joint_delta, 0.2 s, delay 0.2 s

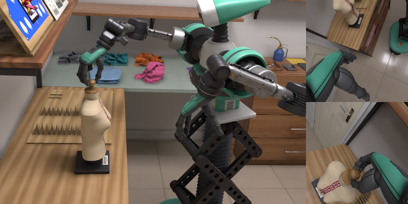R joints 106 16 -82 78 71 -77 47, 584 39 371, 1 1 -100, 96 27 1, 24, tips 14 29 124, 24 68 125, 5 67 125, -9 40 58, -21 40 52. L joints 69 97 -42 98 109 -101 -44, 338 494 362, -23 27 -93, -60 72 36, 96, tips 15 12 123, 21 -106 124, 4 -106 125, -13 -107 122, -28 -104 102. Torso joints 287. Base. Camera 843 1387 910, -32 -85 -41, -94 33 6

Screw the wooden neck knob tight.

R545347435356444284910485t504519494i498489497m500492497r499501499l500501499 L499501497500500503499500 T502 B500500500
